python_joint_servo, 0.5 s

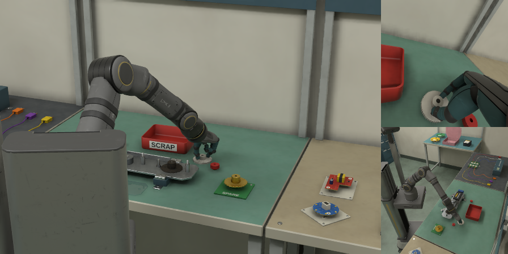R joints 12 39 -25 95 38 8 11, 545 -296 869, 32 14 -94, 40 -92 0, 12, tips 13 21 105, 13 54 106, 6 37 55. Torso joints 514. Base. Camera -1179 -163 1664, 92 -5 -38, -5 -100 0
arm.servo_j([0.216, 0.688, -0.430, 1.667, 0.670, 0.144, 0.194])
arm.gripper.move(0.012)
arm.move_thumb(0.013, 0.021, 0.105)
arm.move_index(0.013, 0.054, 0.106)
arm.move_middle(0.006, 0.037, 0.055)
torso.move(0.514)
base.move(0.000, 0.000, 0.000)

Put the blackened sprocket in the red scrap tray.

arm.servo_j([-0.074, 0.450, -0.732, 1.871, 0.552, 0.227, 0.337])
arm.gripper.move(0.032)
arm.move_thumb(0.013, 0.009, 0.105)
arm.move_index(0.013, 0.070, 0.106)
arm.move_middle(0.005, 0.037, 0.061)
